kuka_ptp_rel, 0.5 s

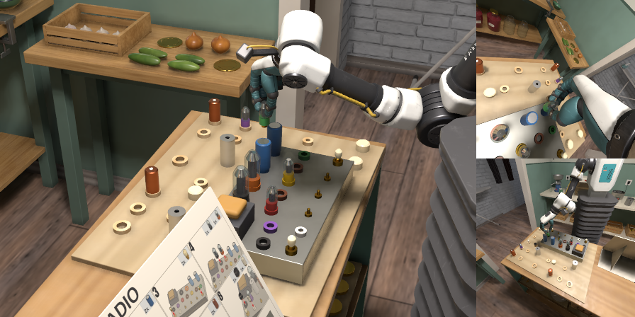R joints 7 21 113 -14 -105 63, 402 -414 189, 1 0 -100, 37 -93 1, 12, tips 15 31 124, 24 60 126, 6 58 124, -10 42 56, -22 41 51. Torso joints 458. Base. Camera 483 873 882, -2 -85 -53, -100 2 0

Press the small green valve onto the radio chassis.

PTP_REL {A1 -16.18, A2 6.52, A3 7.97, A4 4.07, A5 1.23, A6 15.84}
GRIP(0.0)
